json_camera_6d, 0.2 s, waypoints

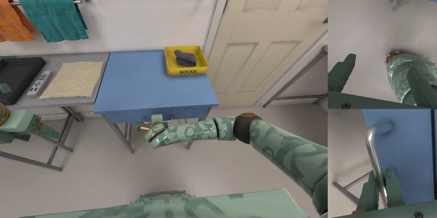R -33 64 647, -6 -16 98, -6 -98 -17, 12. L -385 84 389, 0 50 86, 100 -7 5, 80. Base. Head -5 55. Camera 1281, 0 -57 -82
{"right": {"position": [-0.033, 0.064, 0.647], "rotation": [-0.996, 0.070, -0.052, -0.060, -0.984, -0.169], "gripper": 0.012}, "left": {"position": [-0.385, 0.084, 0.389], "rotation": [-0.085, -0.861, 0.502, 0.996, -0.071, 0.046], "gripper": 0.080}, "base": [0.000, 0.000, 0.000], "head": [-0.087, 0.961]}

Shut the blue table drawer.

{"right": {"position": [-0.034, 0.062, 0.648], "rotation": [-0.997, 0.058, -0.053, -0.048, -0.983, -0.177], "gripper": 0.028}, "left": {"position": [-0.386, 0.084, 0.390], "rotation": [-0.086, -0.861, 0.501, 0.996, -0.072, 0.047], "gripper": 0.080}, "base": [0.000, 0.000, 0.000], "head": [-0.087, 0.961]}
